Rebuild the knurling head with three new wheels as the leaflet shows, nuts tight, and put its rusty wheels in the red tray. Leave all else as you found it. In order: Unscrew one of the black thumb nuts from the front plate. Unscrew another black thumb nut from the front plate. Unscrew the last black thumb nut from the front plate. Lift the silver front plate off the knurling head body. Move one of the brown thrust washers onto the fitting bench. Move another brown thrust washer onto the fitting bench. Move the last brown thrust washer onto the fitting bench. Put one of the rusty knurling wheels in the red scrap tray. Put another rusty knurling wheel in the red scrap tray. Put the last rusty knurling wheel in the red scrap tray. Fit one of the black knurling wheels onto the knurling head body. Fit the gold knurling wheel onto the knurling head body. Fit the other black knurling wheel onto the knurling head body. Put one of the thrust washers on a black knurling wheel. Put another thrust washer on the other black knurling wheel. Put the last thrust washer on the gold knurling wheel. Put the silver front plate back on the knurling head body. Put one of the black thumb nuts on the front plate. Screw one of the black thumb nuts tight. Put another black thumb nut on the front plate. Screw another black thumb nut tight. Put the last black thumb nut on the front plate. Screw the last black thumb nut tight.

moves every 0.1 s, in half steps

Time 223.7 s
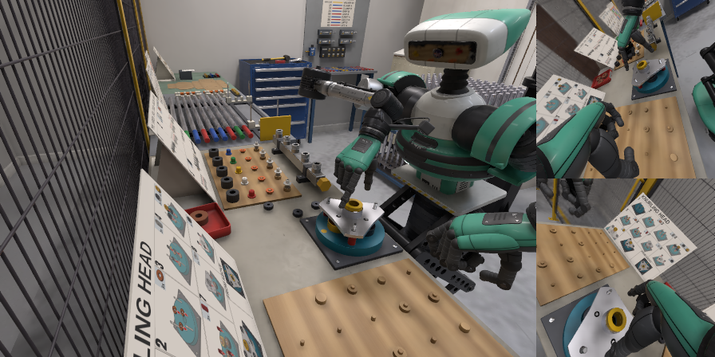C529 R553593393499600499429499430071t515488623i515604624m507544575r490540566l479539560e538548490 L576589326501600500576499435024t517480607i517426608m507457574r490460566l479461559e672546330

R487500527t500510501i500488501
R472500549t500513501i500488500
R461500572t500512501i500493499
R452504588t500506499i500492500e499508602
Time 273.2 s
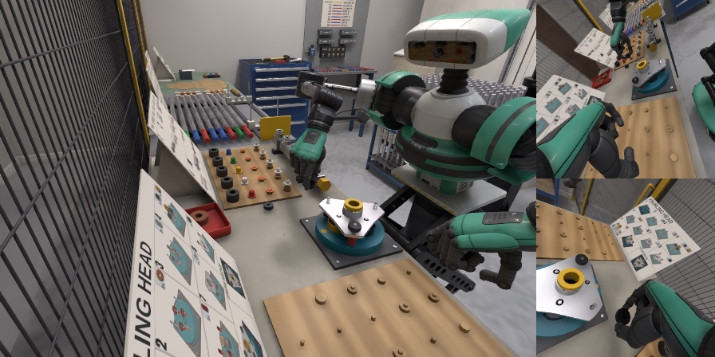C529 R530595409499600500453499412012t516528624i515566625m507545563r490543556l478542551e538554517 L576588326501600500576499435024t517480607i517426608m507457574r490460566l479461559e672546330

R574486460500470498500
R559510469500480498500
R533524482500490498500
R514524493500496500500
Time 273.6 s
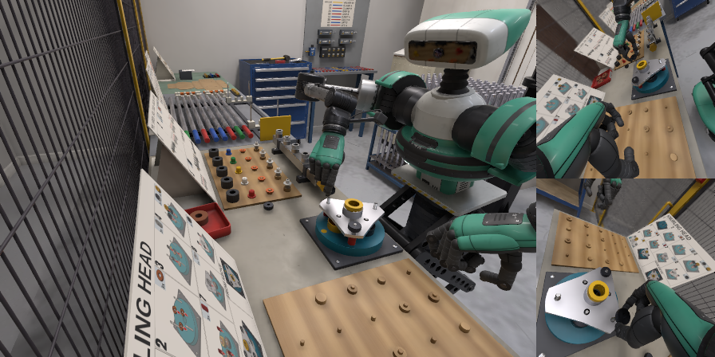C529 R540597404499600500464500407012t516528624i515566625m507545563r490543556l478542551e536554511 L576589326501600500576499435024t517480607i517426608m507457574r490460566l479461559e672546330

hold
R502504500
R500500500
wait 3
R500500502
hold
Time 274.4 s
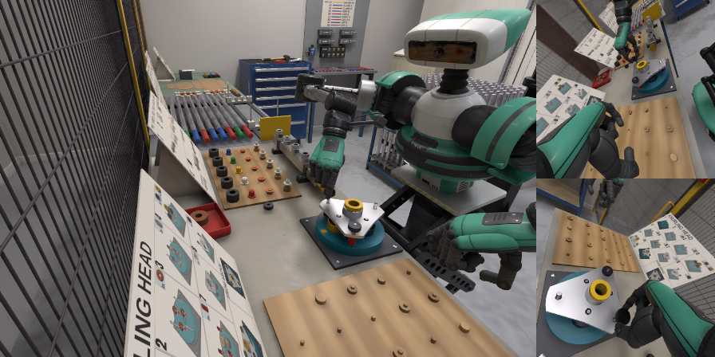C529 R540598404499600500465500406012t516528624i515566625m507545563r490543556l478542551e536555511 L576589326501600500576499435024t517480607i517426608m507457574r490460566l479461559e672546330

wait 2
R500500500
R500502502498500500500
R500506502
R500508502
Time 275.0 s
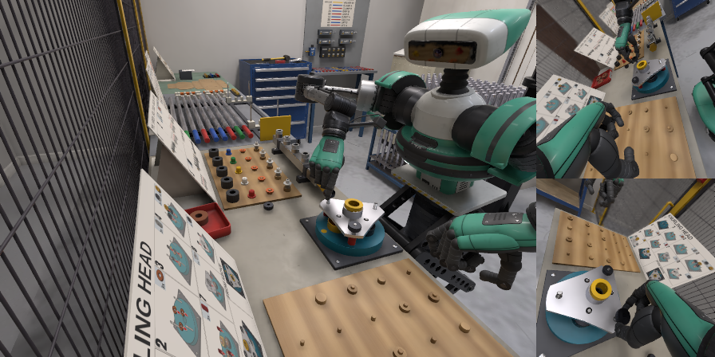C529 R540599404499600499465499406012t516528624i515566625m507545563r490543556l478542551e536556511 L576589326501600500576499435024t517480607i517426608m507457574r490460566l479461559e672546330

R500508500
R500508500
R500508500
R500508500
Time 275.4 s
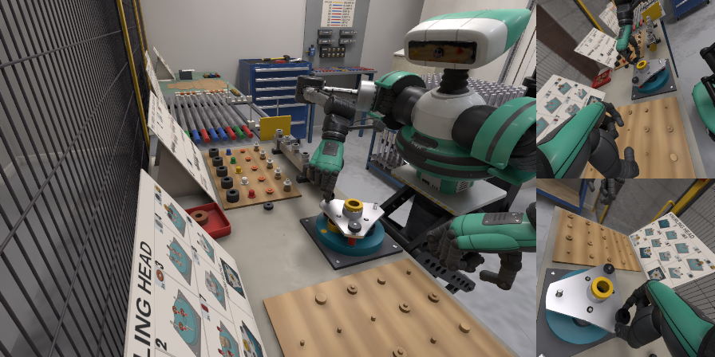C529 R540601404499600499465499406012t516528624i515566625m507545563r490543556l478542551e536557511 L576589326501600500576499435024t517480607i517426608m507457574r490460566l479461559e672546330

R500508500
R502510500t500515496
R502508500
hold
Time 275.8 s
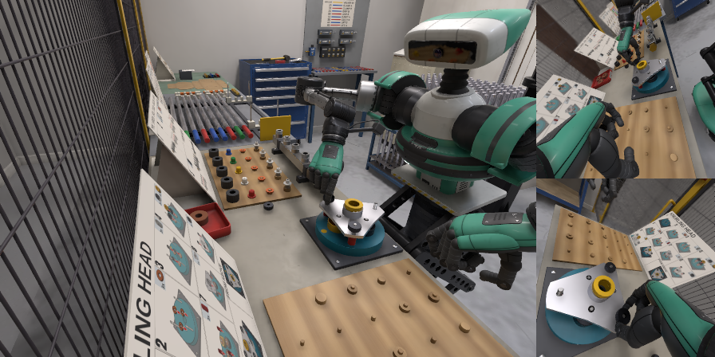C529 R540602404499600499465499406012t515528624i515566625m507545563r490543556l478542551e536558511 L576589326501600500576499435024t517480607i517426608m507457574r490460566l479461559e672546330

hold
R500502502500534500500e499486488
R500502502500568498500
R500502502500588500500
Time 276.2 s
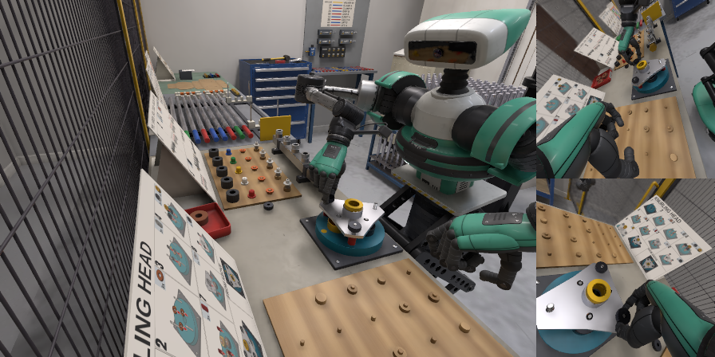C529 R540602404500600499440499420011t514529624i515566625m507545563r490543556l478542551e536556509 L576589326501600500576499435024t517480607i517426608m507457574r490460566l479461559e672546330

R500502500500584500500e499480440
R498500502502556502500
R498500502502524500500t501511497i502488497
Rt501504499i501496499
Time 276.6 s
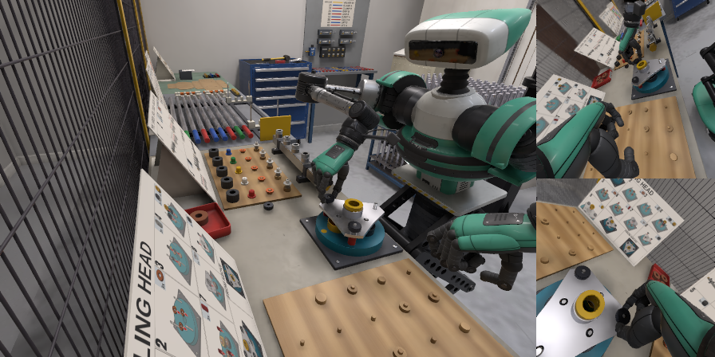C529 R540602404500600499417499444012t514528624i515566625m507545563r490543556l478542551e536553501 L576589326501600500576499435024t517480607i517426608m507457574r490460566l479461559e672546330

Rt500499500i500501500
Ri500502500
Rt499499500
Rt500498500i500502500
Rt500495500i500504500m500500502r500499501l500499501
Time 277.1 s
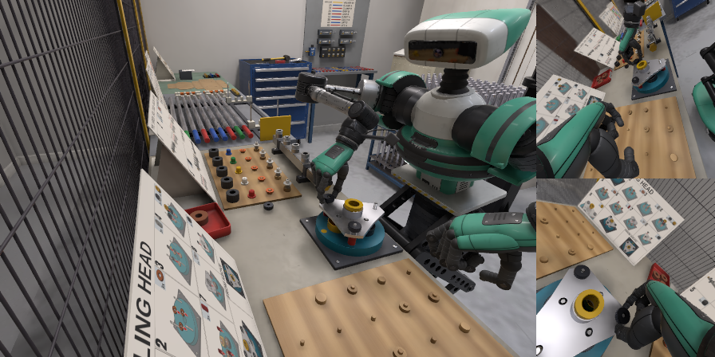C529 R540602404500600500417499444015t515526624i515569625m507545563r490543556l478542551e536553501 L576589326501600500576499435024t517480607i517426608m507457574r490460566l479461559e672546330

Rt500495500i500504500m500499506r500499502
Ri500503500r500498506l501498505
Rm500500506r500499504l501499504
R504500500t501497500i500503500m499500506r500499506l501499506
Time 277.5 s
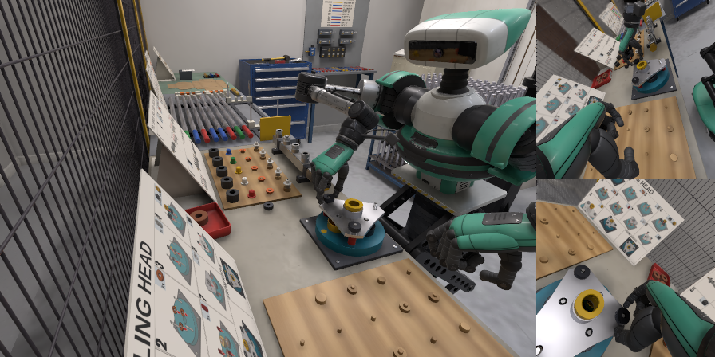C529 R540602404500600500417499444022t514521624i515573625m507544569r490541561l478540555e536553501 L576589326501600500576499435024t517480607i517426608m507457574r490460566l479461559e672546330

R514500505t501496500i500504500r500499505
R523500511i500503500m500500503l501499503
R521498515l500500501
R515500515r500500501l500500501
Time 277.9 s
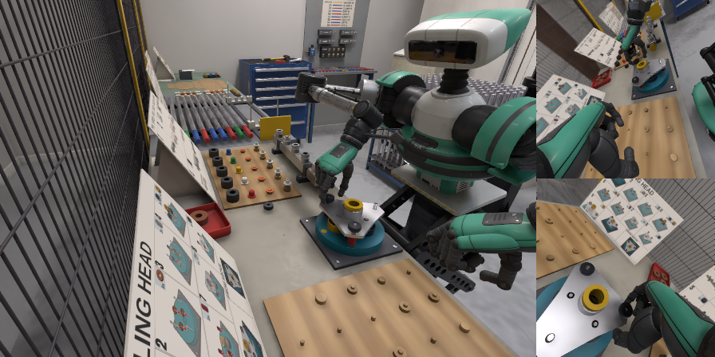C529 R543602406499600499417499444030t515518624i515581625m506544574r490540565l479539559e536553501 L576589326501600500576499435024t517480607i517426608m507457574r490460566l479461559e672546330

R505500520i500496500
R499500524i500492500
R499500528i500489500
R505500526t500500501i501487500
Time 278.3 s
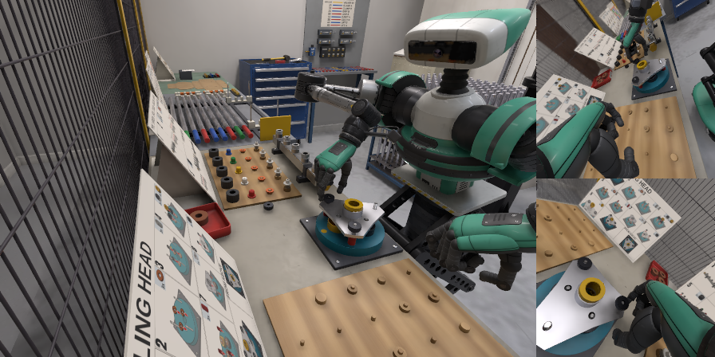C529 R543602410499600499417499444031t515517624i514582626m506544574r490540566l479539559e536553505 L576589326501600500576499435024t517480607i517426608m507457574r490460566l479461559e672546330

R513500519i501487499
R519500513i502488499
R520500505
R522500497i502493499
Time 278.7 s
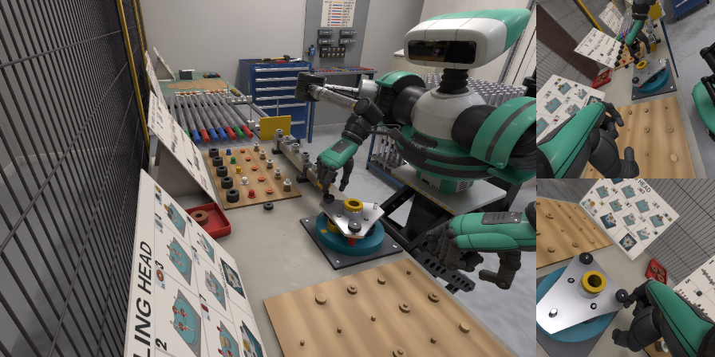C529 R546602413499600499417499444025t515517625i515572625m507544574r490540566l479539559e536553507 L576589326501600500576499435024t517480607i517426608m507457574r490460566l479461559e672546330

R524500489
R521502483i501499500
R517502477i501503501
R511502475i501506501e501492472
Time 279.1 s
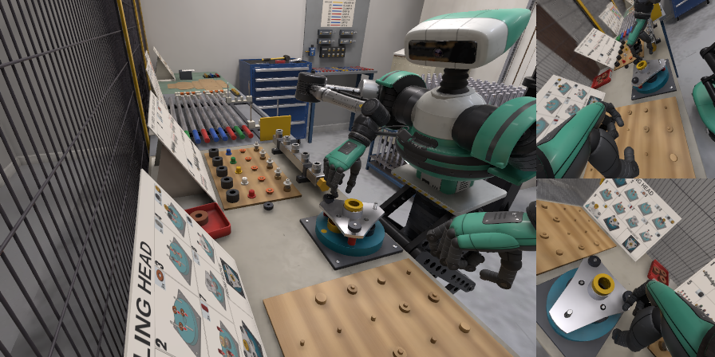C529 R550602410499600499417499444022t515518625i516566624m507544574r490540566l479539559e536553503 L577589326501600500576499435024t517480607i517426608m507457574r490460566l479461559e672546330

R503502474i500509501
R495502474i500510501
R485502477i499512502
R477502481i499512502
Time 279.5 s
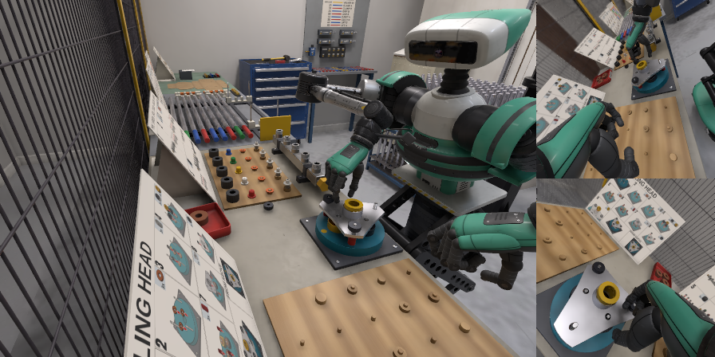C529 R549602405500600499418499443025t515518625i517572625m506544574r490540566l479539559e536552499 L577589326501600500576499435024t517480607i517426608m507457574r490460566l479461559e672546330

R474502491i498512501
R474502501i498510500
R479500513
R483500521i498503499
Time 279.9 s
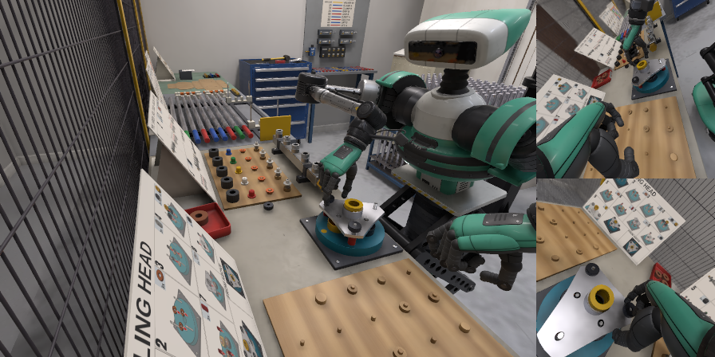C529 R545603405500600499418499443031t515518625i516584626m506544574r490540566l479539559e536553500 L576589326501600500576499435024t517480607i517426608m507457574r490460566l479461559e672546330

R487500527i498499499
R489500529i498495500
R495500528i499492500
R505500524i500490500
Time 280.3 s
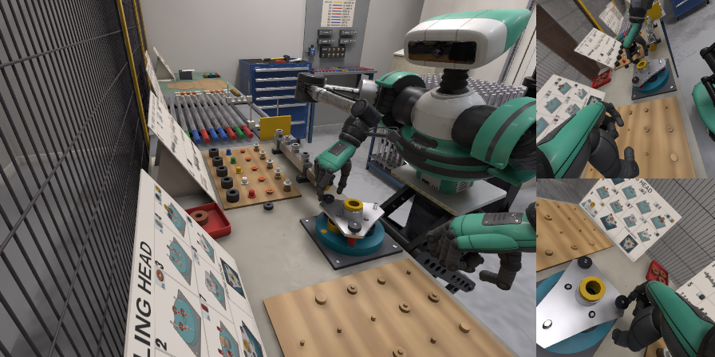C529 R543603410500600499417499444031t515517625i513583625m506544574r490540566l479539559e536554505 L576589326501600500576499435024t517480607i517426608m507457574r490460566l479461559e672546330

R511500518i501490500
R515500511i501491500
R518500505i502491500
R522500499i502492499
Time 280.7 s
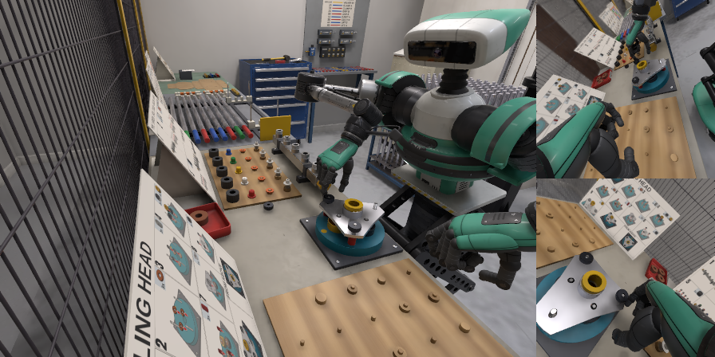C529 R545603413499600499417499444028t515517625i513577625m507544574r490540566l479539559e536554507 L576589326501600500576499435024t517480607i517426608m507457574r490460566l479461559e672546330

R524500491
R523500483e499492478
R521500475
R515502471i501503501
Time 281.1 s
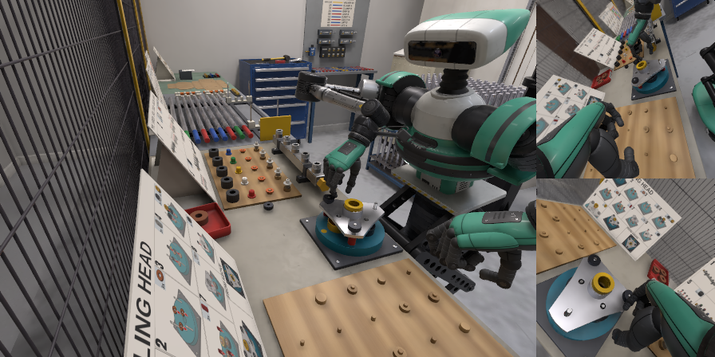C529 R550603410499600499417499444023t515518625i515567624m507544574r490540566l479539559e536553504 L577589326501600500576499435024t517480607i517426608m507457574r490460566l479461559e672546330

R503502470i501506502
R493502472i501509502
R485502477i500510502
R479502483i500511501
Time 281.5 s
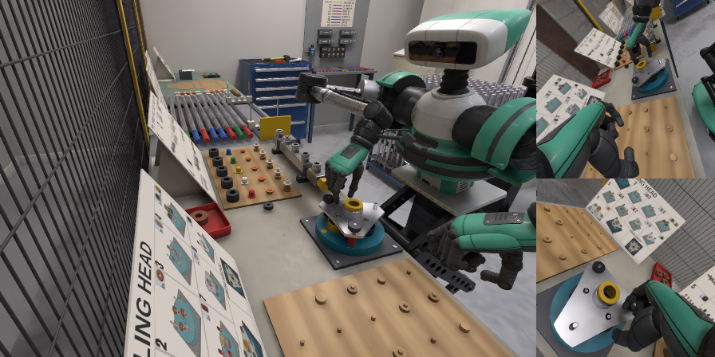C529 R549603405500600499418499443025t515518625i517571626m507544574r490540566l479539559e536553499 L577589326501600500576499435024t517480607i517426608m507457574r490460566l479461559e672546330

R474500491i499511500
R474500501i498509500
R476500511i498507500
R481500521
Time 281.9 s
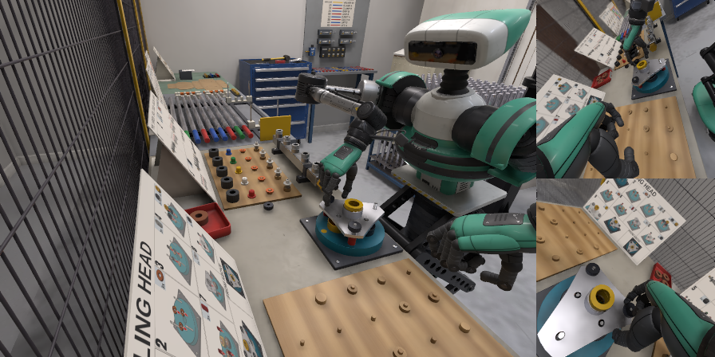C529 R545603405500600499418499443031t515518625i516583626m506544574r490540566l479539559e536553500 L576589326501600500576499435024t517480607i517426608m507457574r490460566l479461559e672546330

R485500527i498500500
R491500528i498496500
R497500528i498492499
R503500524i499490499e503494518
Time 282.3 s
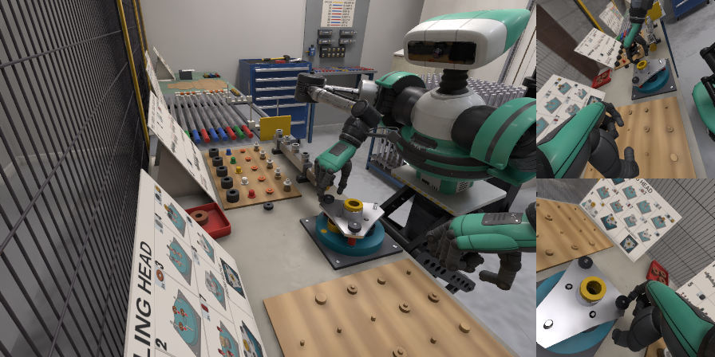C529 R543603410500600499417499444031t515517625i514584625m506544574r490540566l479539559e536554505 L576589326501600500576499435024t517480607i517426608m507457574r490460566l479461559e672546330

R511500518i500489499
R517500513i501490500
R518500507i502490500
R520498499i502491500
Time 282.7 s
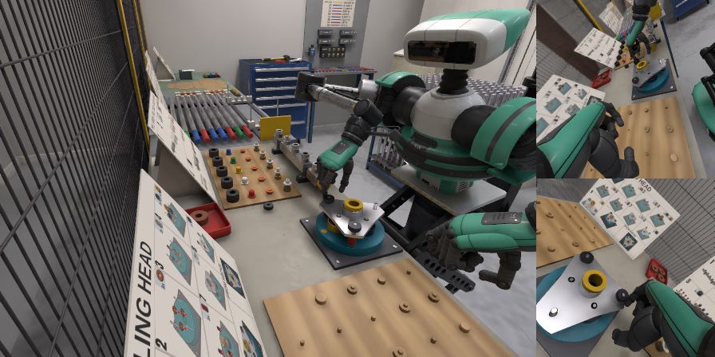C529 R545603413499600499417499444028t515517625i514577625m507544574r490540566l479539559e536553507 L576589326501600500576499435024t517480607i517426608m507457574r490460566l479461559e672546330

R524498489
R523500483
R519500475
R513502471i501503500
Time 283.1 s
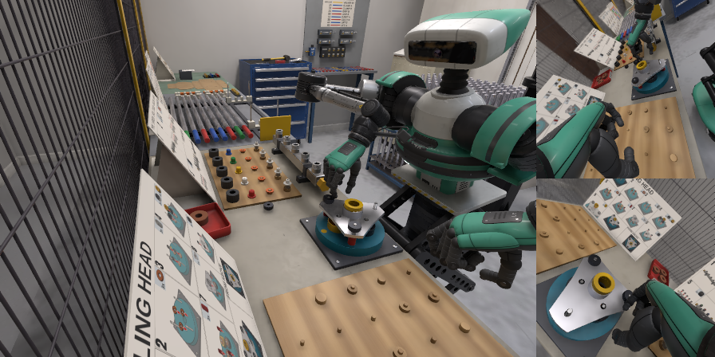C529 R550603410499600499417499444023t515518625i515567624m507544574r490540566l479539559e536553504 L577588326501600500576499435024t517480607i517426608m507457574r490460566l479461559e672546330

R503502472i501506501
R493502474i501509501
R485502477i500510501
R479502481i500512501
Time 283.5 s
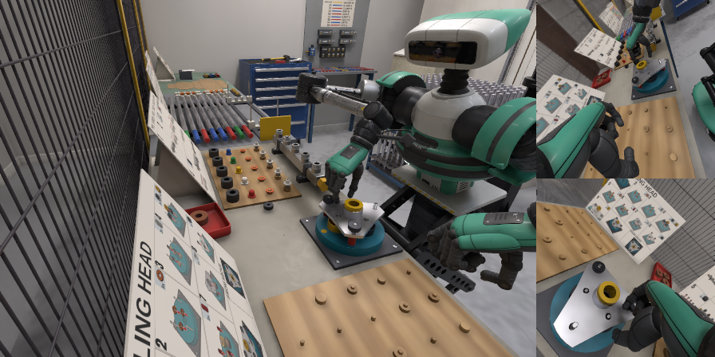C529 R549603405500600499418499443024t515518625i517570625m507544574r490540566l479539559e536553499 L577589326501600500576499435024t517480607i517426608m507457574r490460566l479461559e672546330

R474502491i499512501
R474500501i498510501
R479500513
R483500519e501494520
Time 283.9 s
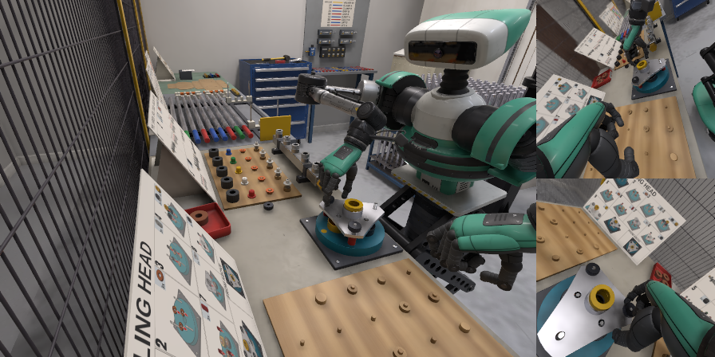C529 R545603405500600499418499443031t515518625i516583626m506544574r490540566l479539559e536554500 L576589326501600500576499435024t517480607i517426608m507457574r490460566l479461559e672546330

R489500517i498499500
Ri498496500
Ri498493499
Ri499491499
